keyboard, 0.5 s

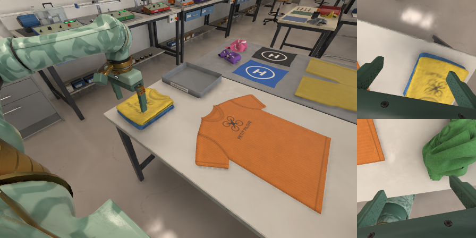R 489 333 36, 0 100 0, 82 0 -57, 110. L -163 333 418, 1 100 0, -82 0 57, 110. Base. Head 35 45. Camera 527, 0 71 71, 100 0 0

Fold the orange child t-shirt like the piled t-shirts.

B 21 79 -3.2
